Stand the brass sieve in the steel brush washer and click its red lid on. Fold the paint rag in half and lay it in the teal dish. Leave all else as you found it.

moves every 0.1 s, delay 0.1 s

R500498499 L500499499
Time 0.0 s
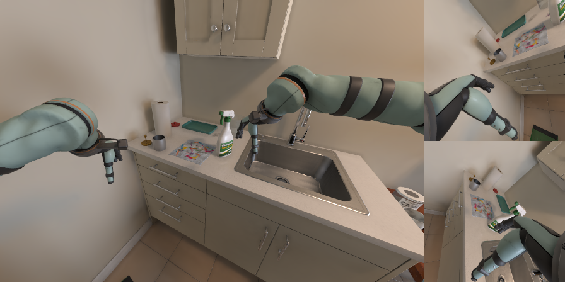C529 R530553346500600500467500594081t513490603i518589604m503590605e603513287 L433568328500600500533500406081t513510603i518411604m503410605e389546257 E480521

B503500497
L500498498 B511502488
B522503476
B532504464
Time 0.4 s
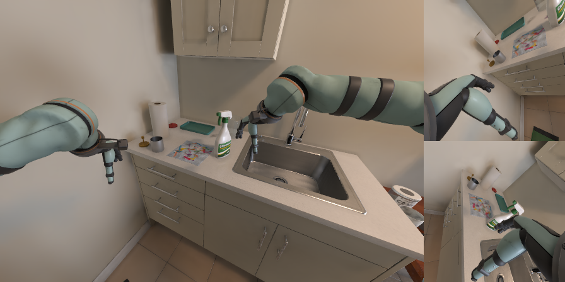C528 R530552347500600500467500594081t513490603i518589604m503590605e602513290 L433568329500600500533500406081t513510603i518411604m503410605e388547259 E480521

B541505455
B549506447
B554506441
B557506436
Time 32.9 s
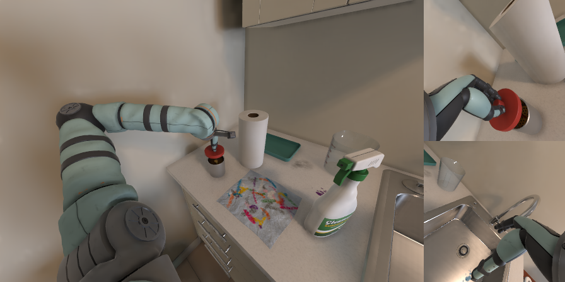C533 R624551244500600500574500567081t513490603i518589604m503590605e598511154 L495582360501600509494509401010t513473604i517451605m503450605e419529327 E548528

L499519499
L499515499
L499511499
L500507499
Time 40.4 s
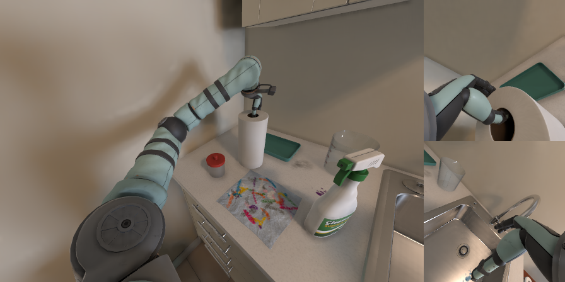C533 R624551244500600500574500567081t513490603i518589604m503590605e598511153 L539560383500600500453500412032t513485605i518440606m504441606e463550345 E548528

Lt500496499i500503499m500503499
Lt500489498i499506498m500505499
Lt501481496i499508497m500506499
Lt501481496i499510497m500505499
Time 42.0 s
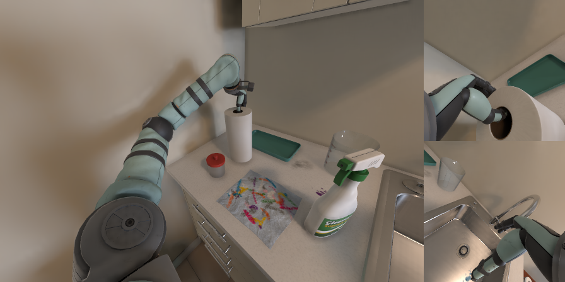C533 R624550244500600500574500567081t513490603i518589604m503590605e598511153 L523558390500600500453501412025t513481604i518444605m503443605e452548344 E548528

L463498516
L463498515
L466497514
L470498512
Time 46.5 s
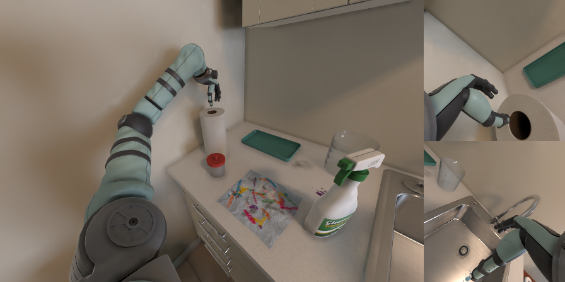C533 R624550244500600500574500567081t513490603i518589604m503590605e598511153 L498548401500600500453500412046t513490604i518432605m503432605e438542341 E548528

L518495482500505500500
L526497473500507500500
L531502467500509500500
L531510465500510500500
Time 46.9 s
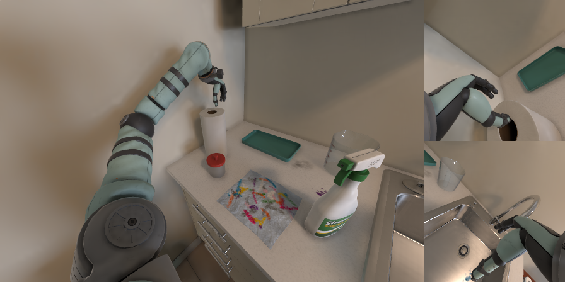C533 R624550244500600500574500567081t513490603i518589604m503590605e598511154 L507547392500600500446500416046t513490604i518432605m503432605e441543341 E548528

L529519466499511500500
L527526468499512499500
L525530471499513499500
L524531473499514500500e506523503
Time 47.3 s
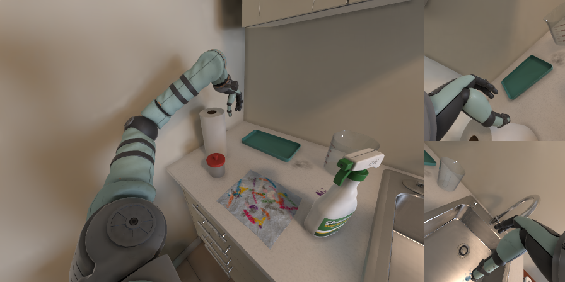C533 R624551244500600500574500567081t513490603i518589604m503590605e598511154 L520557378500600500432500426046t513490604i518432605m503432605e441548342 E548528

L524531474500514500500
L520524479500511499500
L514516485499508499500
L507508491
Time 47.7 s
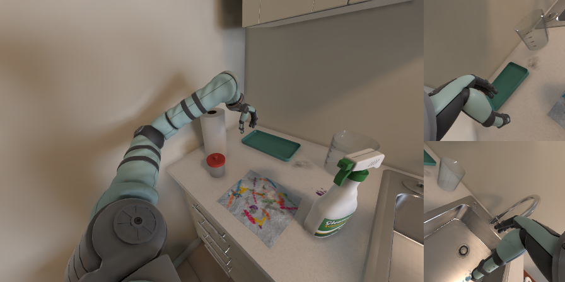C533 R624551244500600500574500567081t513490603i518589604m503590605e598511154 L530569369500600500420500440046t513490604i518432605m503432605e444556343 E548528

L502501496500501500500
hold
hold
hold
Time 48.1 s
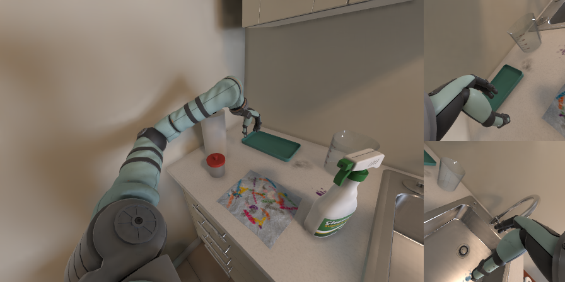C533 R624551244500600500574500567081t513490603i518589604m503590605e598511154 L531571367500600500419500442046t513490604i518432605m503432605e445556343 E548528

hold
L499499500
hold
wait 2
B496500503
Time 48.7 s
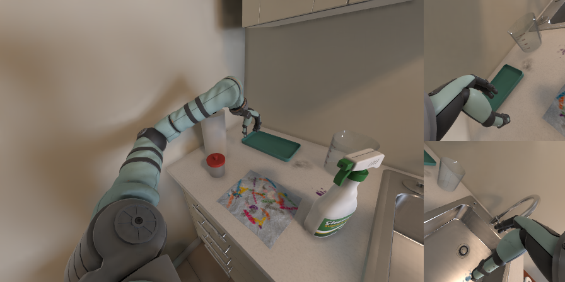C533 R624551244500600500574500567081t513490603i518589604m503590605e598511154 L531571368500600500419500442046t513490604i518432605m503432605e445556343 E548528

B485499513
B470497527
B458496538
B449495546
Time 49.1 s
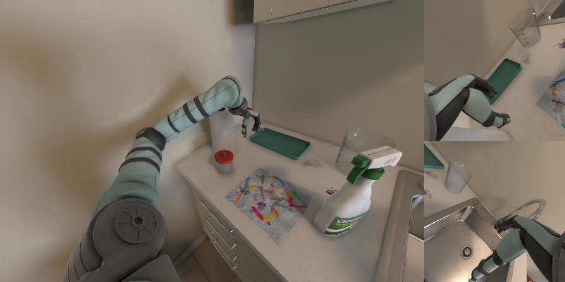C534 R623551243499600499574501567081t513490603i518589604m503590605e596511151 L530571367499600500419499442046t513490604i518432605m503431605e445555343 E548528

B446494548
B448494546
B456495539
B469497529
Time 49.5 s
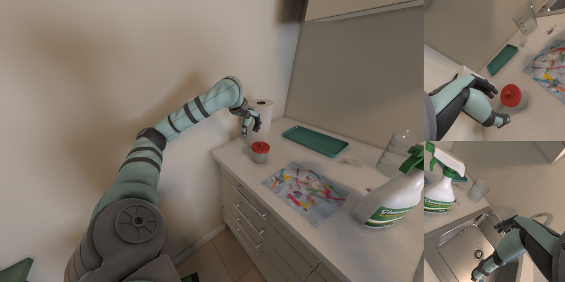C533 R625550244500600500574500567081t513490603i518589604m503590605e600511155 L532571368501600500419500442046t513490604i518432605m503431605e447557345 E548528

B484499516
hold
hold
hold
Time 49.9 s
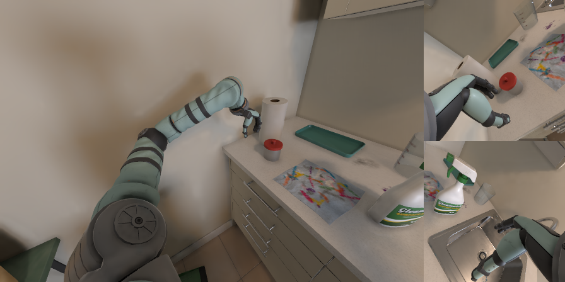C533 R625551244500600500574500567081t513490603i518589604m503590605e599511155 L532571368500600500419500442046t513490604i518432605m503431605e446557344 E548528

hold
hold
hold
hold
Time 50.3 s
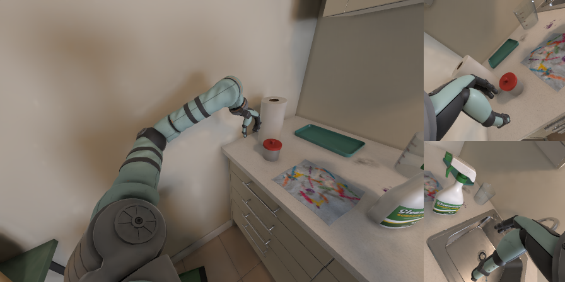C533 R624550244500600500574500567081t513490603i518589604m503590605e598511154 L531571367500600500419500442046t513490604i518432605m503431605e445556343 E548528

hold
hold
R498500501 L501499499t500499500i500501500m500501500
R490503508500499500500t500506501i500494501m500494500 L505502496500502500500t500494500i500505500m500505500
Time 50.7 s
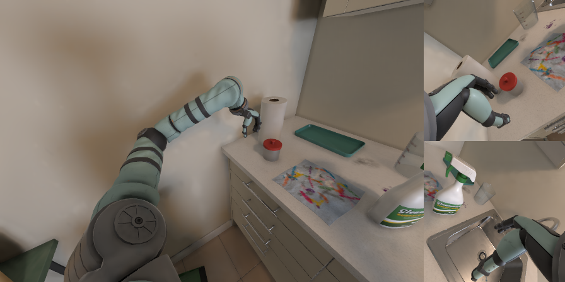C533 R624551244500600500574500567081t513490603i518589604m503590605e598511154 L531571368500600500419500442046t513490604i518432605m503431605e445556343 E548528

R482507518500497500500t500511501i500489501m500488500 L510506494500504500500
R474513528500496500500t500511501i500488501m500488500 L515508493500504500500i500505500m500505500
R469517535500496500500t500512500i500489500m500488500 L518510493500505500500t500499500i500501500m500501500
R466519536501496500500t500511500i500489500m500488500 L520512492500506500500t500494499i499504499m500502499
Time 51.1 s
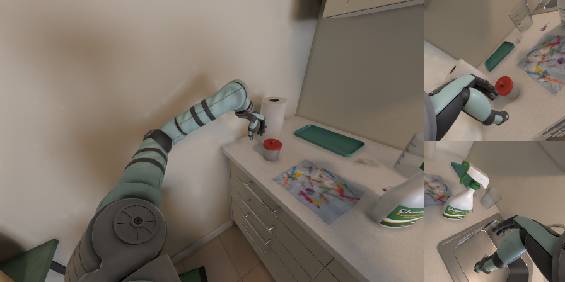C533 R616556254500600499571501570066t513500605i518578606m503579605e600509161 L537574366500600500416500446036t513485604i518437605m503437605e449559344 E548528

R465520535501497500500t500512500i500489500m500488500e502491541 L523512491500507499500t500499500i500501500m500501500
R465521533t500512500i500489500m500488500 L524511489500507499500t500494499i500505499m500503499
R466523532501501500500t500505500i500498500m500499500 L524512489500507500500t500501500i500500501m500501500
R467525532501503500500t501515498i500492499m500496499 L525511489501507500500t500496500i500502500
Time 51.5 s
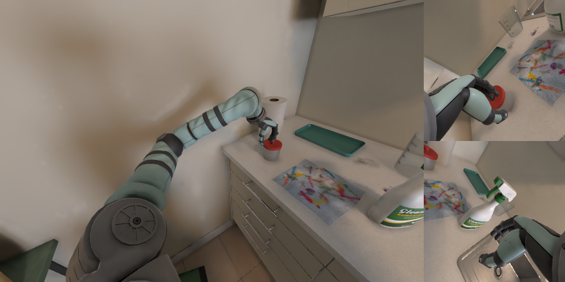C533 R601565270500600499569500572039t513513605i518565606m503565605e601504178 L547580361500600499411499455030t513481604i518440605m503438605e457564344 E548528

R469526533501504500500t500501500i500497500m500497500 L526512489500507499500t500502501i500498501
R471527534501506500500t500505499i500494499m500496499 L525512490500507499500i500499500
R474527535500509501500t501515496i500488497m500492498 L524512490500507500500
R479527537500511501500t500498500i500501500m500499500 L524513489500507500500
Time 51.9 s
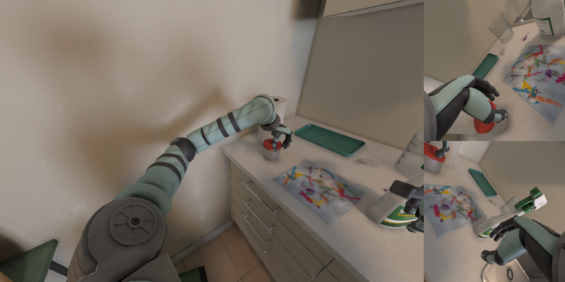C533 R586579287500600499577501564026t513521604i518558605m503561604e596506208 L560587357499600499406499466031t513482605i518439605m503439605e469569343 E548528

R485527540501513500500m500501501 L524514489501507499500
R497525542501515499500 L522515490501507499500
R509521543501516499500 L520516491500507499500
R521519538501517500500 L516515492500506500500
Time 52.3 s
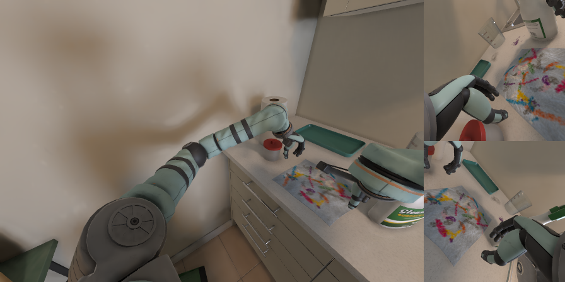C533 R583590304500600499587501549031t513518604i518561605m503561605e590513226 L569594353500600500403500476031t513483605i518439605m503439605e476573341 E548528

R529520529501517500500 L512514494500505500500
R524521517501514499500 L508513495500504500500
R514520506502510499500 L505512496501503500500
R506512500501506499500 L502506497501502499500
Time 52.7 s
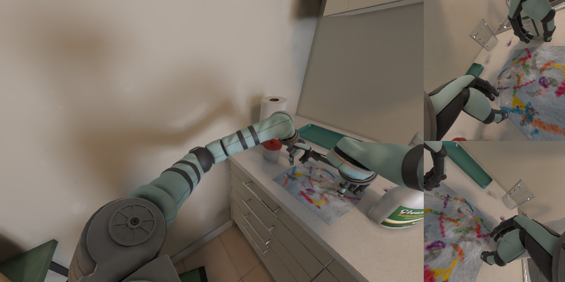C533 R592601315499600500596501527032t513517604i518562605m503562605e583527240 L574602351499600500401499483031t513483605i518439605m503439605e481577338 E548528

hold
L499498498500500500500
hold
hold
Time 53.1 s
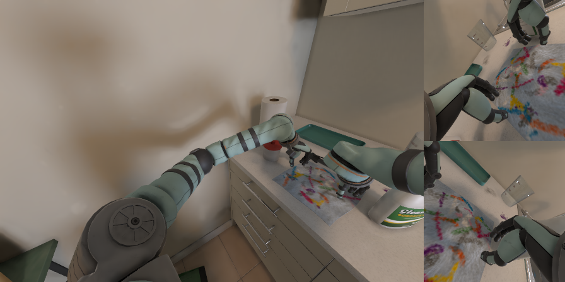C533 R593602315500600500597500525032t513517604i518562605m503562605e583529241 L574602351500600500401500484031t513483605i518439605m503439605e481578338 E548528

hold
R501497498
L500498498
R500497497
hold
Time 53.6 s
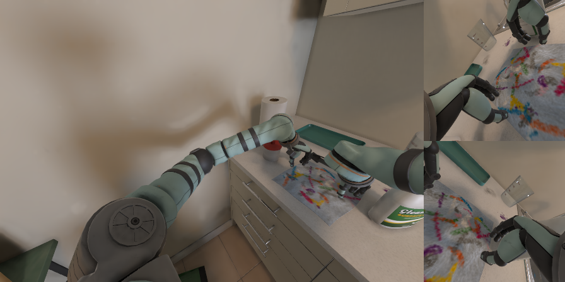C533 R593602315500600500597500525032t513517604i518562605m503562605e583528241 L574602351500600500401500484031t513483605i518439605m503439605e481578338 E548528

hold
hold
R499510499 L499509499
R498521500 L498519499
R499522500 L499520499
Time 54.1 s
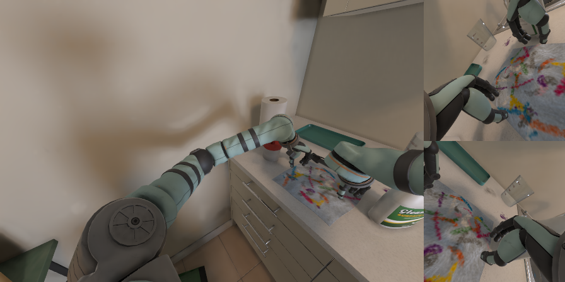C533 R593605315500600499597500525032t513517604i518562605m503562605e583531242 L574605351500600500401500484031t513483605i518439605m503439605e481580337 E548528

R500517499 L499516499
R500509498 L499508498
hold
hold
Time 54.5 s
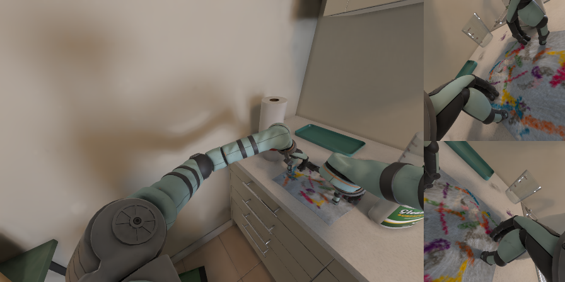C533 R593611316501600500597500525032t513517604i518562605m504562605e583534243 L574611351500600500401500484031t512482605i518438605m503439605e480582337 E548528

hold
Rt499502500i500498500m500498500 Lt501497500i500503500m500502501
R500500499t500504500i500496500m500495500 L500499499t501495500i500505500m500504501
R499499500500500500500
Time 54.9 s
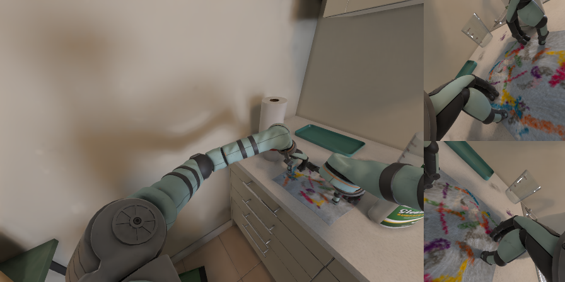C533 R594611316500600500597500525031t513517604i518561605m504561605e583534243 L574611352500600500401500484030t512481605i518439605m503439605e481582337 E548528

Rt500504500i500496500m500496500 Lt500495500i500505500m500505500
R500500498t500503500i500496500m500496500 L499499499t500495500i500505500m500505500
Rt500503500i500496500m500496500 Li500505500m500505500
Rt500503500i500496500m500496500 Lt500496500i500505500m500505500
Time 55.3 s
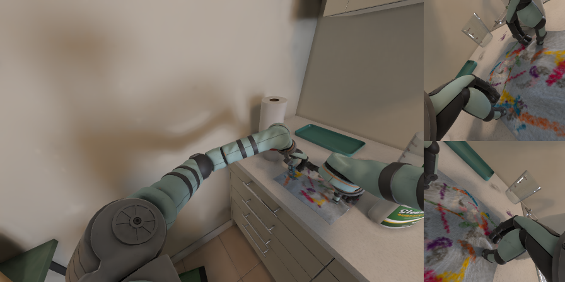C533 R593611316501600500597499525021t513522604i518556605m504555605e583534243 L574611351500600500401500484017t513475605i518446605m503446605e480582337 E548528

R500501498t500503500i500496500m500496500 L500500499t500495500i500506500m500505500
Rt500503500i500496500m500496500 Lt500495500i500506500m500505500
Rt500504500i500496500m500496500 Lt500495500i500506500m500505500
Ri500496500m500496500 L500501499t500495500i500506500m500506500
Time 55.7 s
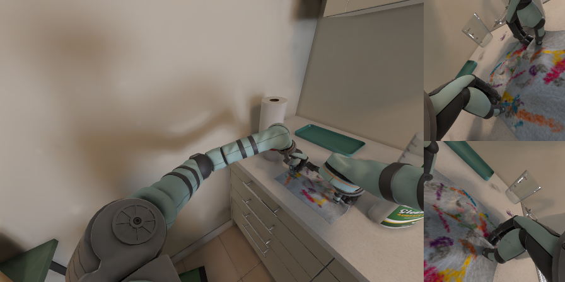C533 R593611316501600500597499525014t513524604i518551605m504550605e583534243 L574611351500600500401500484006t513471605i518452606m503451606e480582337 E548528

Rt500504500i500496500m500496500 Lt500494500i500507500m500506500
R500502499t500504500i500496500m500496500 Lt500494500i500507499m500506500
Ri500496500m500496500 L500501499t500493500i500507498m500506500
R500501498t500504500i500496500m500496500 L500501499m500507499
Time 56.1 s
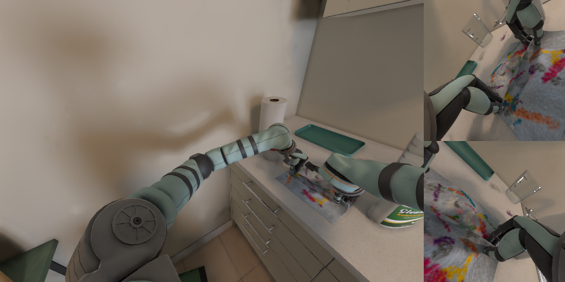C533 R593611316500600500597499525007t513527604i518547605m504546605e583535243 L574611352500600500401500484000t513468606i518457606m503456606e480582337 E548528

Rt500504500i500496500m500496500 L500501499t501483494i498511496m501506497
Rt499504500i500496500m500496500 Lt503468487i497518491m501512494
Rt499504500i500496499m500495500 Lt504460479i496522487m502514492
Rt500505500i500495499m500495500 L500500499
